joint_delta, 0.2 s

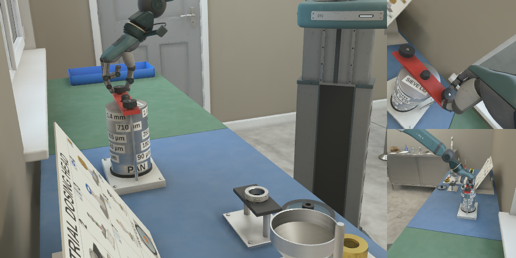R joints 39 65 64 15 0, 640 -456 227, 0 0 -100, 77 -63 0, 14, tips 15 26 124, 16 67 125, 6 43 68. Torso joints 830. Base. Camera 1553 210 494, -85 -42 -33, -43 90 -4

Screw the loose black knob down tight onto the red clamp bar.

R500500500500500506t498496500i502505500m500500505 B500500500
